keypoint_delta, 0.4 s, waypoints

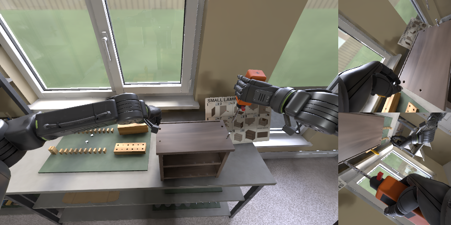R 245 240 408, 14 19 97, -99 1 14, 24, tips 11 12 106, 18 54 106, 3 44 100, -10 44 97, -26 66 93. L -56 398 395, -3 99 14, -47 11 -88, 0, tips 12 -33 105, 20 -46 105, 5 -46 105, -8 -34 51, -18 -33 47. Base. Head -2 40. Camera 1481, 0 64 77, 100 0 0

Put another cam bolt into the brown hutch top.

R500499500485501502514501498t498519499i499484495m501490494r501492495l500500500 L507530476526500511524499501t500499499i500501500m500500500r500500500l500500501 B500500500 E499500
